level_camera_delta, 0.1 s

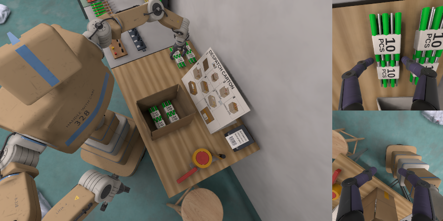R -181 895 -12, -8 100 3, -93 -9 35, 49, tips 0 -33 146, 0 32 147. L 129 1112 829, 0 100 0, 92 0 40, 63, tips 0 40 146, 0 -40 146. Base. Camera 1133, 4 94 35, 100 -4 0

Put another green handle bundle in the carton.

R500500500500500500499t500501500i500500500 L500500500500500500495t500494500i500506500 B500500500
